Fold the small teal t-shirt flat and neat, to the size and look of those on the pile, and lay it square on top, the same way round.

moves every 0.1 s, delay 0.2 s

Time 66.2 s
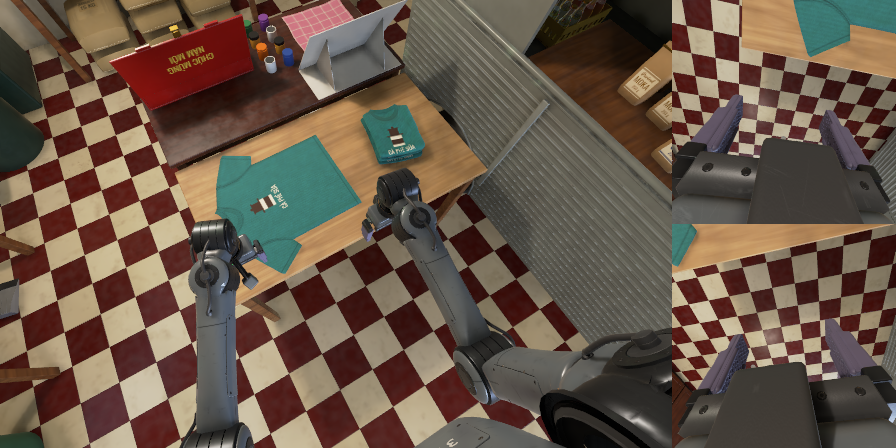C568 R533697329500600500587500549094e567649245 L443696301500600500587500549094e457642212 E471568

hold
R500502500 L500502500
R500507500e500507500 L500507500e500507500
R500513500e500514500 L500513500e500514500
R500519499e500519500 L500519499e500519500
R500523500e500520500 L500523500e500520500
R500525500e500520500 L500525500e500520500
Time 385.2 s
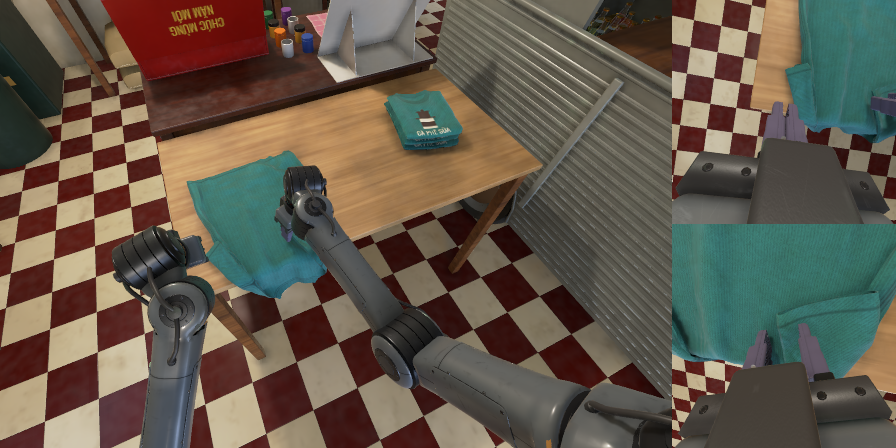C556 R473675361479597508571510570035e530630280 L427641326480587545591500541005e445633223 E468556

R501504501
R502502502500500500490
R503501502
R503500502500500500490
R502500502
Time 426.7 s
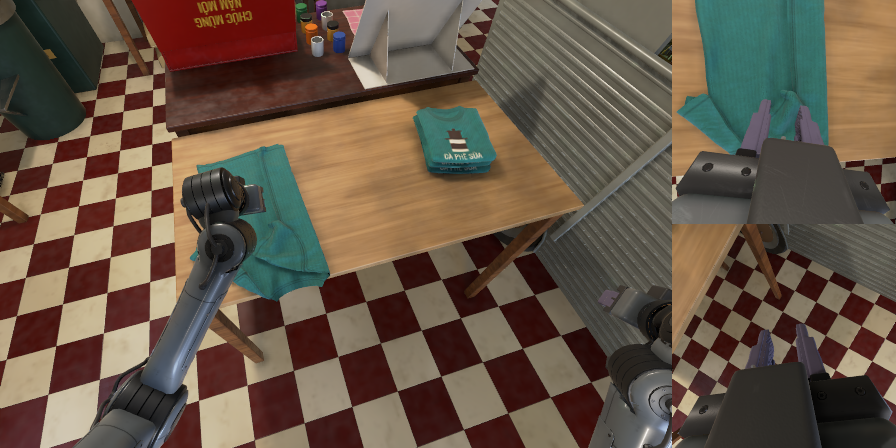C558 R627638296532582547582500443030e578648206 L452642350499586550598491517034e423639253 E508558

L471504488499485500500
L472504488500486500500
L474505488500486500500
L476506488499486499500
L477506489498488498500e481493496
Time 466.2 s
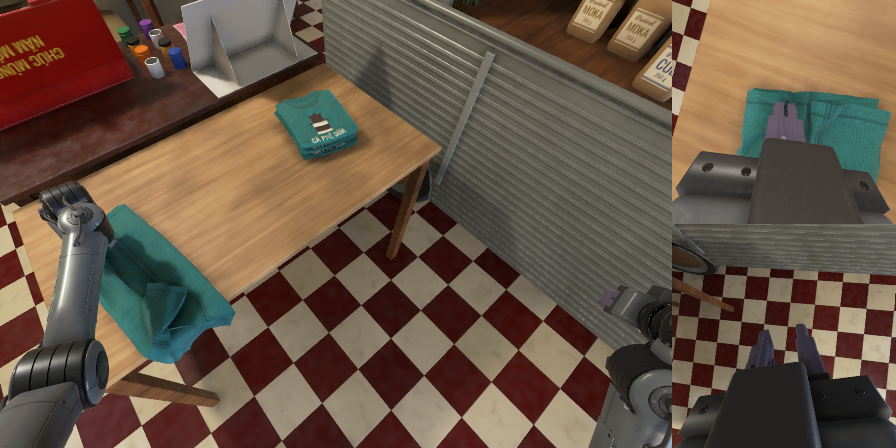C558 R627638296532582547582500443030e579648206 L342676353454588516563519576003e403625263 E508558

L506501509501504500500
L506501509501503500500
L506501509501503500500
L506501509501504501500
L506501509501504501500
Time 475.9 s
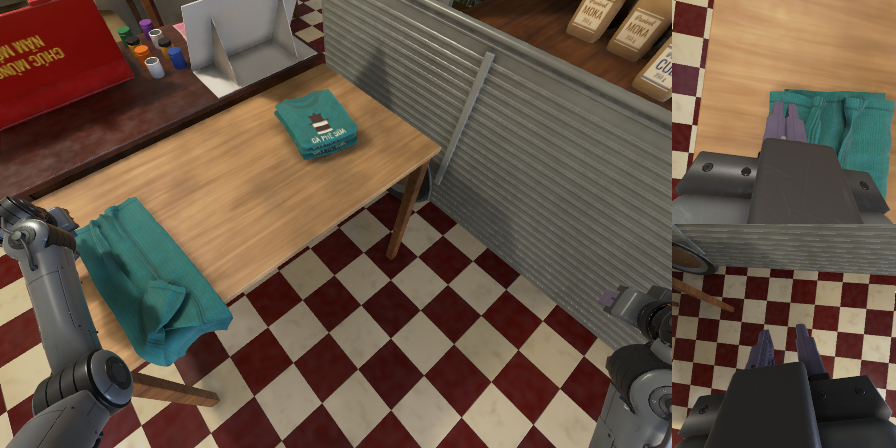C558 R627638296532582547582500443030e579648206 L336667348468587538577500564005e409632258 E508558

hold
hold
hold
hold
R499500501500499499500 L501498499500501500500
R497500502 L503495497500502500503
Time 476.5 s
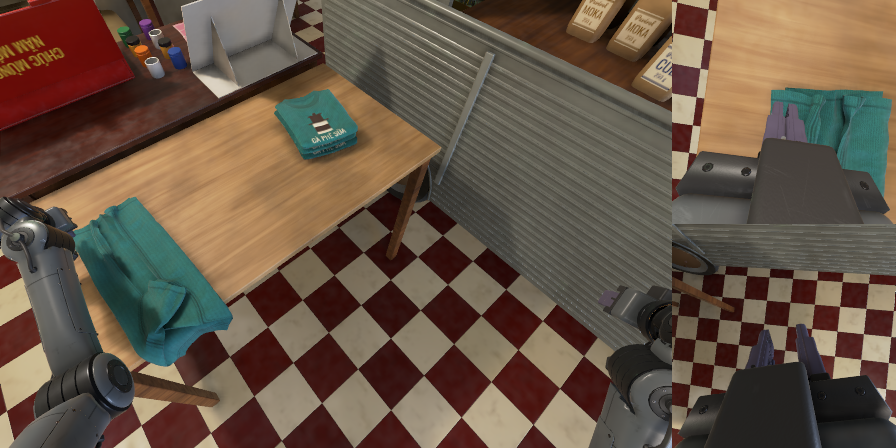C558 R627638296533582547582500443030e579648206 L336667348468587538577500564005e409632258 E508558

R495500503500498498500 L505492495500502501500
R494500503500497497503 L507490494500502501504
R493501504500496496500 L508487493500503501500
R491501505500496495500 L508485493500504502500
R489501506500496495500 L510483492500505502500
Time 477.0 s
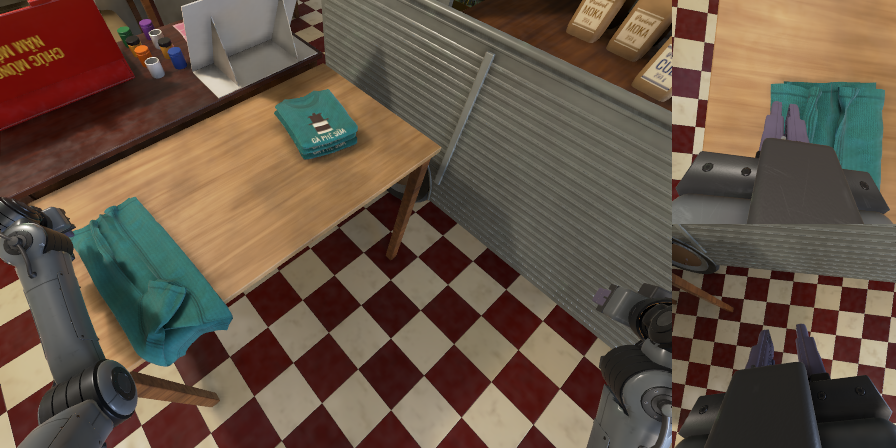C558 R625638297534580549585496447030e579648204 L339662346468586539579501561007e410634255 E508558

R489501507500495495504 L513483490500506502503
R487501507500494494500 L515485490500506502500
R485501508500493493500 L516488490500507502500
R485500509500492492500 L518492489501508505500
R484500511501492492503 L520495489502509508505
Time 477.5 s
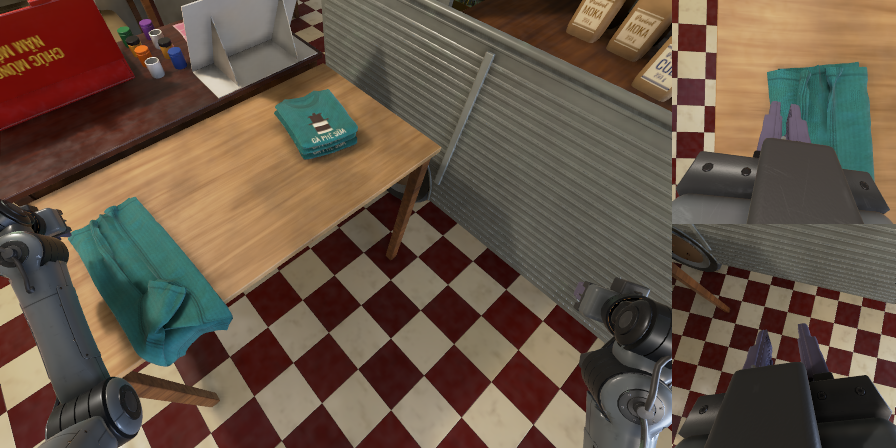C558 R618639301538576552589486456034e585647199 L346653340469585543586505551010e413639249 E508558

R483501510501492492500 L522497489502511509500
R482501510500492491500 L522496490502511510503
R481500511500492491500 L523496491502511510500
R481500511500492492503 L525496492502511509500
R481501512500491492500 L526496494502510509500
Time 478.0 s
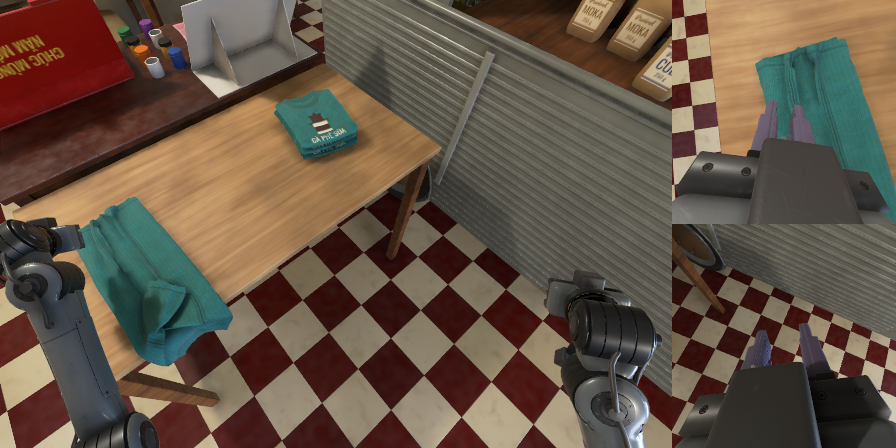C558 R608639307542569559591470470037e600640195 L359651335465577553592519534018e421646236 E508558

R481501511500491491500 L526496494502510510505
R481501511500491491500 L527497494502511510500
R481501511500492492500 L529497495502511510503
R480501511500492492500 L530497497502511509500
R480501511500491492504 L530496497502511509500e501502475
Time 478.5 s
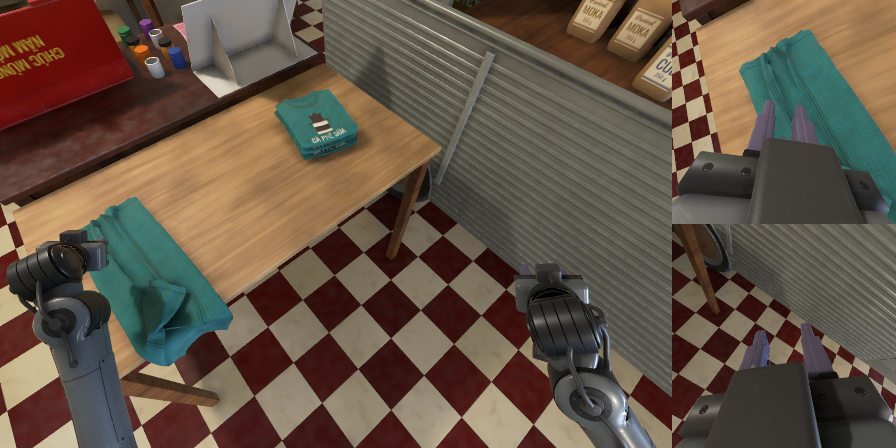C558 R597640313543562566588455484040e618626202 L374649331463568563592536516026e424650221 E508558

R481501511500491492500 L531496498502511510500
R480501510500491491505 L532497499502511510505
R480501510500492491500 L533497499502511509500
R480502511500492492506 L535497500503511509503
R480502511500491492500 L537497501503511510500
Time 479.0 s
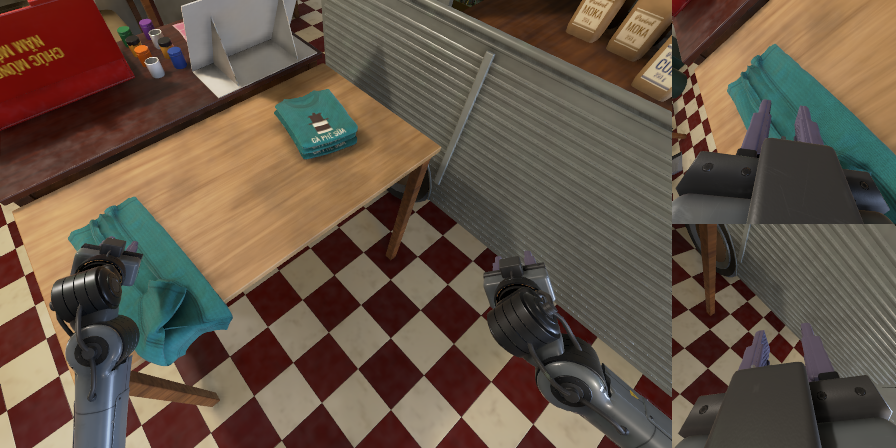C558 R587640319542554573580440498045e629608217 L392647330465559573585552499031e417649207 E508558

R480502510500491491500 L537497502502511510503e479494498
R480502510499491491500 L537498503502511509500
R481502511499492492503 L539498503502511509500
R480503510500492492500 L540498503502511510500
R480501510500492491500 L540498504502510510505
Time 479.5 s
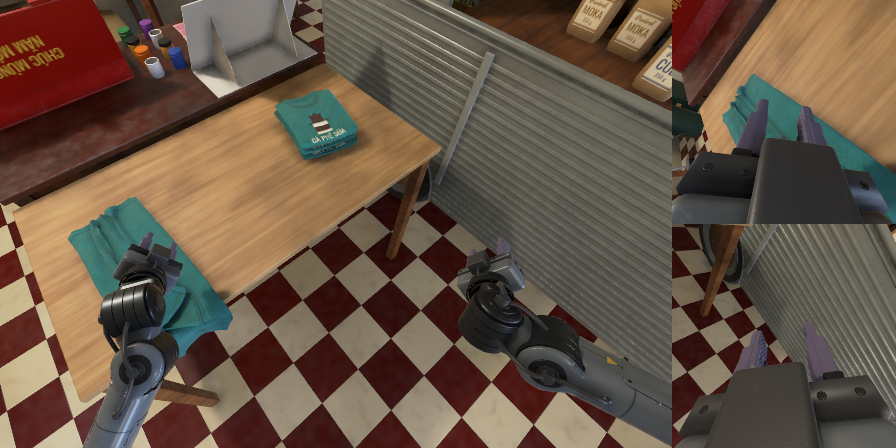C558 R576641325539547579569428510050e628595233 L413645331472549582572567484037e407646206 E508558

R481500511500492491500 L542498506502510509500
R480502510499491491503 L543498506502511509503
R480502510499491491500 L543498506502511510500
R480502510500492492500 L544499507502511510500
R481501510500492492500 L545498508502511509500
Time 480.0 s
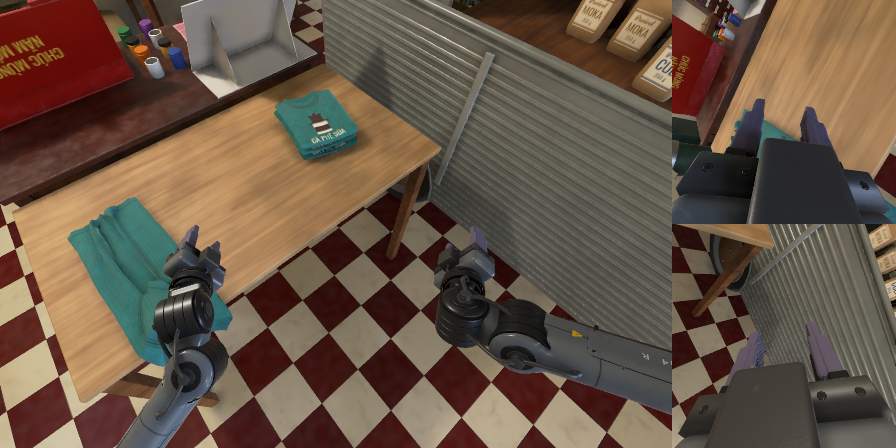C558 R565641331533541585552417520053e622585247 L436644334481541589554581474045e411648213 E508558

R481500510500492491500 L546498509502511509505
R480501510500492491500 L547498510502511510500
R480501511500492491504 L548499510501511510503
R481501510500492492500 L548499511502511509500
R481502510500492492505 L548499511502511509500
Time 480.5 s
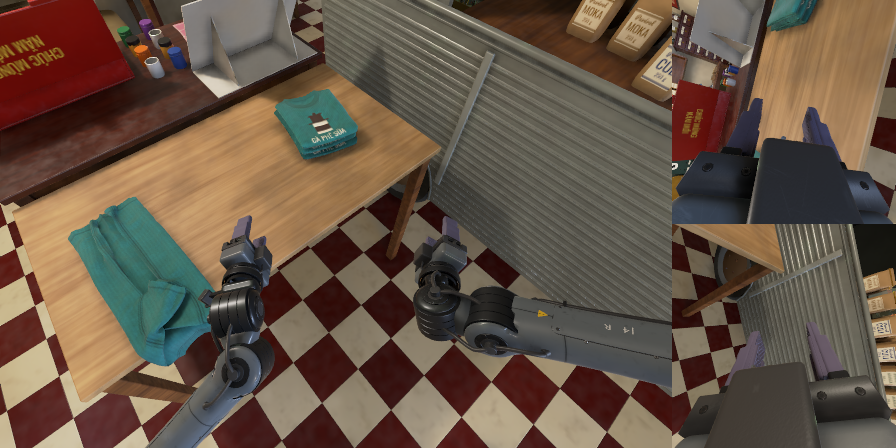C558 R554642337526536590534410526053e613578258 L462643339493536593531590468053e421650221 E508558

R481502509500492492500 L545499510502510509500
R483501508500493493503 L542500510501509508504
R485501507499494494500 L539500510501508506500
R487501507499494494500 L536499509501507506500
R489501506500495495500 L531499508501507506500
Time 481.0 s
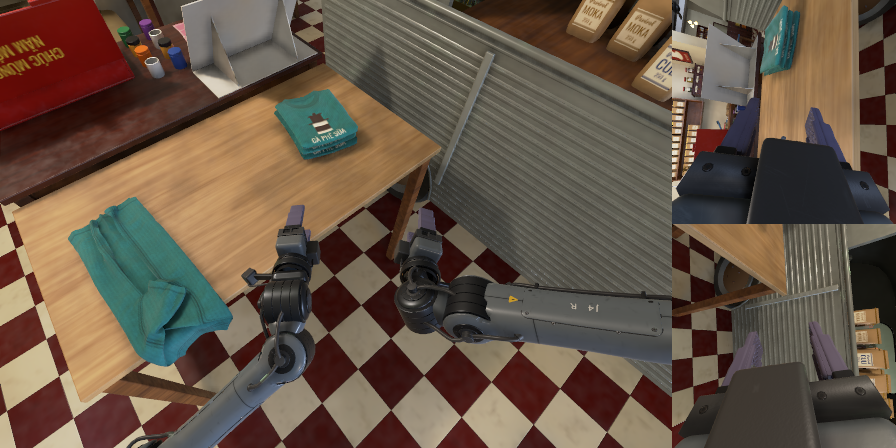C558 R544643342518533593517406530058e605574265 L487643345504532595511594468057e431649231 E508558

R490500505500496495500 L527500507501506505500
R491501504500497496500 L522500506501505504500
R492501503500497497500 L520500505501504503503
R494500503500497498500 L516500504501503502500
R496500502500498498500 L511500503500503502500
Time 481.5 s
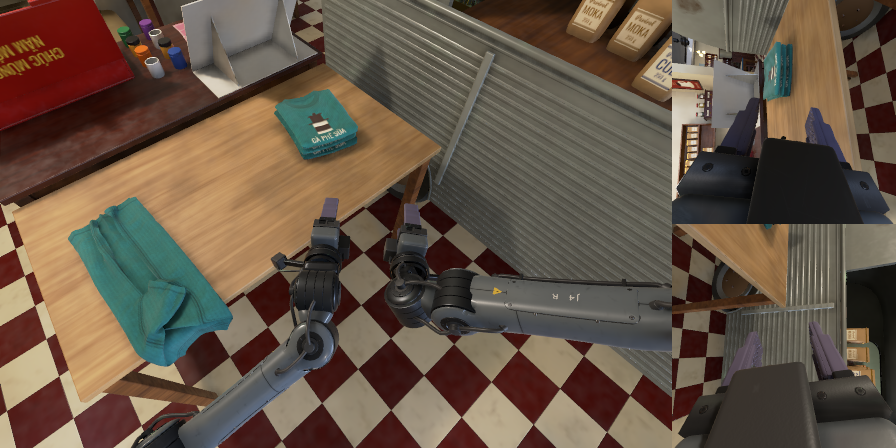C558 R539643345514531594506405531058e600572268 L501643349511531594499595469057e438647237 E508558

R498500501 L506500502
hold
hold
hold
hold
hold
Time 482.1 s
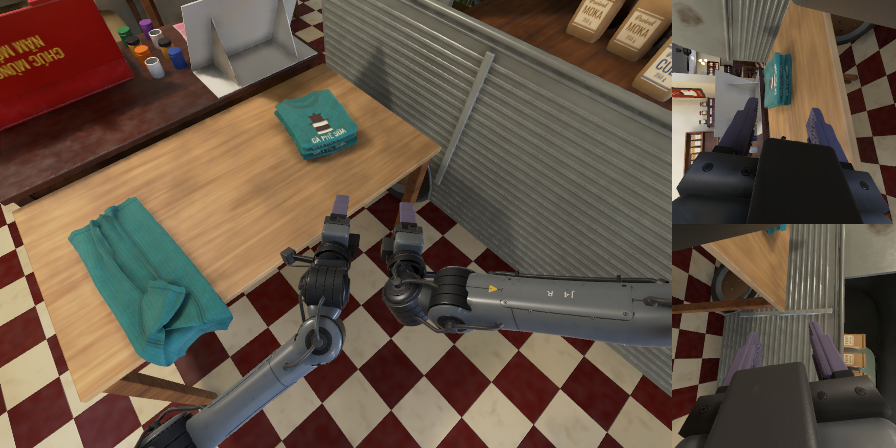C558 R538643345513531594504405531058e599571268 L504643350513531594496595469060e439647239 E508558

B499500502
B496498510
B493496521
B489494532
B485493542
B482491551
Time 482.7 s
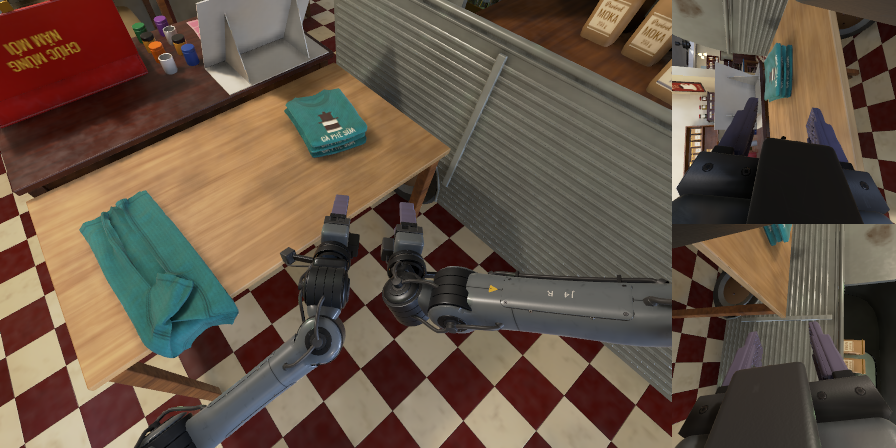C558 R538643346513531594504405531058e599571268 L504643350513531594496595469060e439647239 E508558

B479489559
B477487565
B476486570
B474486574
B473486576
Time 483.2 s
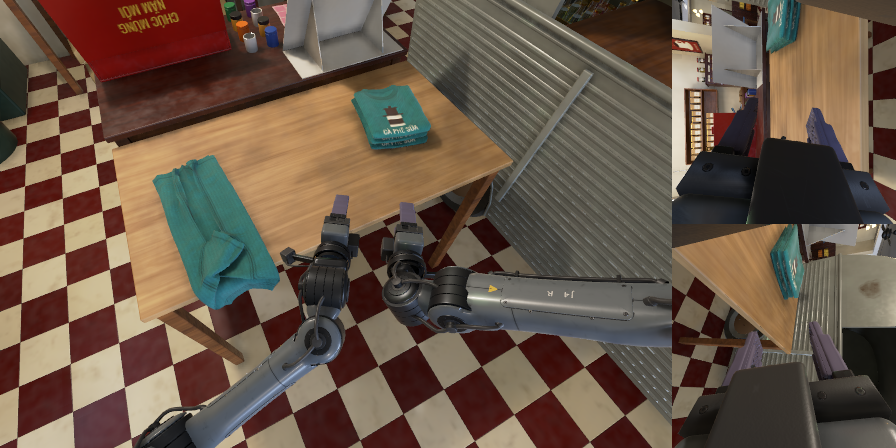C558 R538643345513531594504405531058e599572268 L504643350513531594496595469060e439647239 E508558

B474485577
B474485576
B475486573
B476487568
B478488562
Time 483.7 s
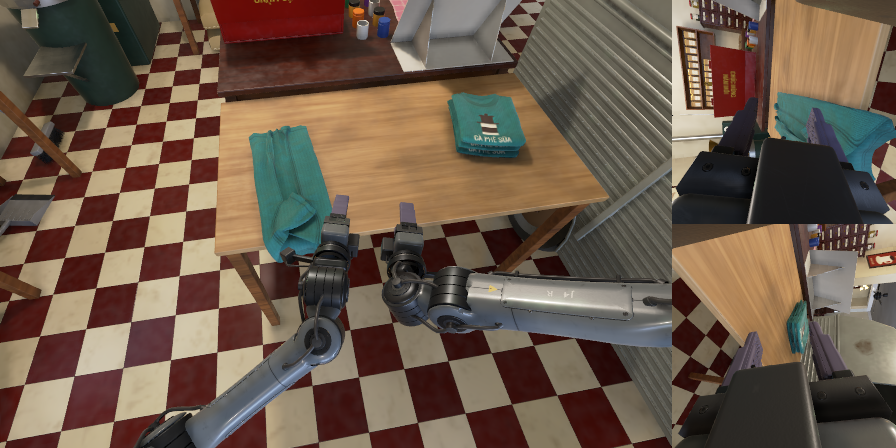C558 R538643345513531594504405531058e599572268 L504643350513531594496595469060e439647239 E508558

B481490555
B484492548
B487493538
B490495528
B494497517
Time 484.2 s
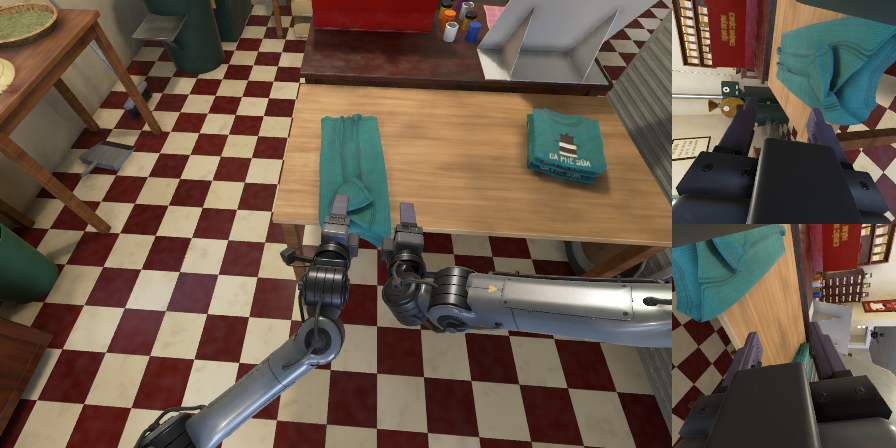C558 R538643345513531594504405531058e599572269 L504643350513531594496595469060e439647239 E508558

B498499507
hold
hold
hold
hold
